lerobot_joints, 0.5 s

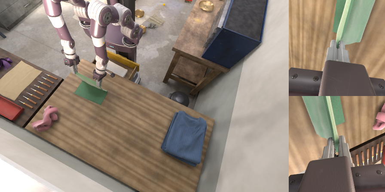R joints -14 27 17 126 1 -17 -77, 437 -99 985, 44 10 -89, 90 -3 44, 11. L joints -11 27 18 126 0 -19 -79, 444 117 984, 46 -9 -89, -89 -2 -46, 5. Torso joints 793. Base. Camera 715 559 1884, -35 -10 -93, -43 90 7
{"right_j1.pos": -13.7, "right_j2.pos": 26.9, "right_j3.pos": 17.5, "right_j4.pos": 126.3, "right_j5.pos": 1.2, "right_j6.pos": -17.5, "right_j7.pos": -77.3, "right_grip.pos": 12, "left_j1.pos": -10.5, "left_j2.pos": 27.4, "left_j3.pos": 17.7, "left_j4.pos": 126.3, "left_j5.pos": -0.5, "left_j6.pos": -19.1, "left_j7.pos": -79.1, "left_grip.pos": 5, "t1.pos": 793.0, "forward.pos": 0.0, "left.pos": 0.0, "turn_left.pos": 0.0}

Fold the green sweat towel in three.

{"right_j1.pos": -16.7, "right_j2.pos": 33.7, "right_j3.pos": 25.4, "right_j4.pos": 127.8, "right_j5.pos": 1.3, "right_j6.pos": -26.9, "right_j7.pos": -74.5, "right_grip.pos": 8, "left_j1.pos": -12.4, "left_j2.pos": 34.5, "left_j3.pos": 25.6, "left_j4.pos": 127.5, "left_j5.pos": -0.9, "left_j6.pos": -28.4, "left_j7.pos": -77.2, "left_grip.pos": 5, "t1.pos": 793.0, "forward.pos": 0.1, "left.pos": 0.0, "turn_left.pos": 0.0}
